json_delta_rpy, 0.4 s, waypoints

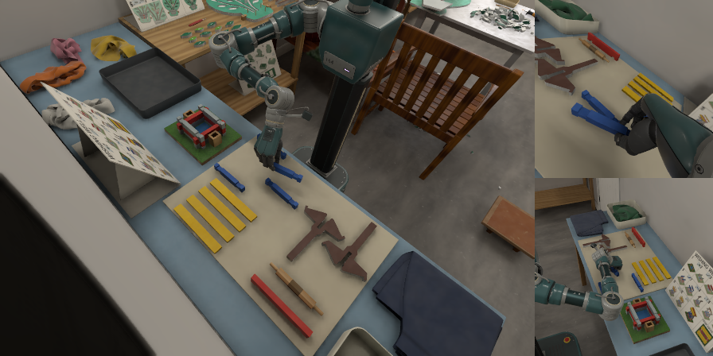R 497 88 84, -6 20 -98, 97 26 0, 5, tips 15 31 124, 16 59 126, 6 43 72, -10 41 64, -21 39 58. Base. Camera 958 439 835, -44 -36 -82, -70 72 6

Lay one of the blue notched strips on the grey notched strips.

{"arm": {"position": {"x": 27.2, "y": -100.9, "z": 38.6}, "rotation": {"roll": 0.8, "pitch": -0.1, "yaw": 26.1}, "grip": 0.01, "thumb": {"thumb_x": 0.2, "thumb_y": 2.6, "thumb_z": -0.6}, "index": {"index_x": 0.2, "index_y": -2.4, "index_z": -0.7}, "middle": {"middle_x": -0.1, "middle_y": -0.2, "middle_z": -0.4}, "ring": {"ring_x": -0.1, "ring_y": 0.1, "ring_z": -0.2}, "little": {"little_x": 0.2, "little_y": 0.0, "little_z": -0.1}}, "base": {"forward": 0.0, "left": -0.1, "turn_left": 0.0}}
